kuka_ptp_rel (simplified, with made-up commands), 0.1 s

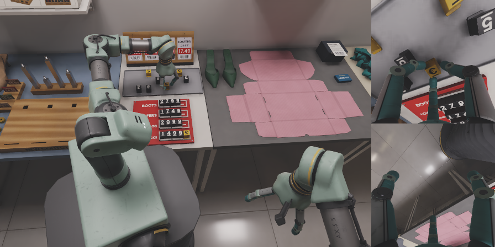R joints 106 41 -76 113 -120 135 116, 412 -184 255, 0 0 -100, 0 100 0, 142, tips 0 -82 147, 71 41 147, -71 41 147. L joints 69 90 -77 100 -122 98 -33, 350 562 32, 0 0 -100, 97 -25 0, 35, tips 0 26 146, 22 -13 146, -22 -12 146. Torso joints 312. Base. Camera 76 -242 915, 25 50 -83, 92 -39 4

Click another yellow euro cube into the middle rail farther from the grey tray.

L: GRIP(31.0)
L: SET_thumb({thumb_x 0.0, thumb_y -4.0, thumb_z 0.1})
L: SET_index({index_x -2.5, index_y 2.0, index_z 0.5})
L: SET_middle({middle_x 3.6, middle_y 1.6, middle_z 0.5})
